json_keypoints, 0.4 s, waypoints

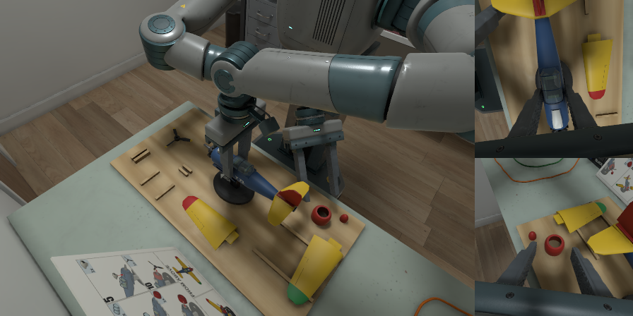R 443 278 866, 38 59 -71, 84 -54 0, 64. L 545 96 909, 0 0 -100, 100 1 0, 42. Base. Camera 833 349 1427, -47 -40 -79, -67 74 2
{"right": {"points": [397.3, 206.7, 951.0, 408.0, 300.4, 865.8, 478.3, 254.8, 865.7]}, "left": {"points": [544.7, 95.6, 1028.9, 575.5, 95.9, 908.9, 514.0, 95.1, 908.9]}, "base": [0.0, 0.0, 0.000]}

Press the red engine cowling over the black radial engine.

{"right": {"points": [398.9, 208.8, 947.8, 409.4, 302.5, 862.5, 479.9, 257.0, 862.4]}, "left": {"points": [544.2, 96.1, 1028.7, 568.3, 96.9, 908.8, 521.0, 96.4, 908.6]}, "base": [0.1, 0.0, 0.000]}
